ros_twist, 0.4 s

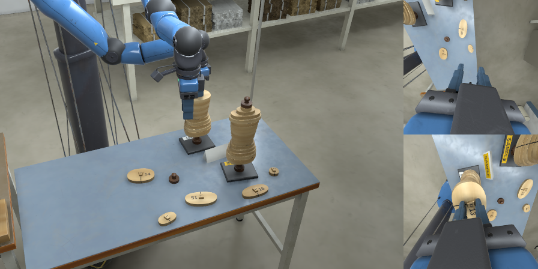R 404 234 274, 0 0 -100, 94 -35 0, 24. L 680 -77 467, 0 0 -100, 80 -60 0, 34. Base. Camera 1420 -757 1166, -56 56 -62, 69 72 3

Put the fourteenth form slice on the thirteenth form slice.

right_twist: {linear: {x: -0.020, y: -0.087, z: 0.043}, angular: {x: -0.02, y: 0.01, z: -0.64}}
right_gripper: {position: 0.034}
left_twist: {linear: {x: 0.000, y: 0.000, z: 0.000}, angular: {x: 0.00, y: 0.00, z: 0.00}}
left_gripper: {position: 0.034}
cmd_vel: {linear: {x: 0.000, y: 0.000}, angular: {z: 0.000}}
